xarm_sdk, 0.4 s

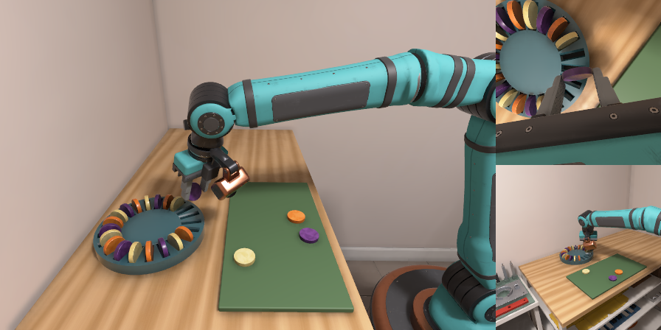R 850 -56 102, 23 -26 -94, -74 -67 0, 42. Base. Camera 757 516 455, -5 -89 -45, -100 5 1
arm.set_servo_cartesian([850.0, -55.8, 101.6, 179.9, -20.4, -47.7])
arm.set_gripper_position(328)
base.move(0.0, 0.0, 0.0)

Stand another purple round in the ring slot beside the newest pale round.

arm.set_servo_cartesian([877.8, -73.4, 83.4, 179.7, -31.8, -48.2])
arm.set_gripper_position(298)
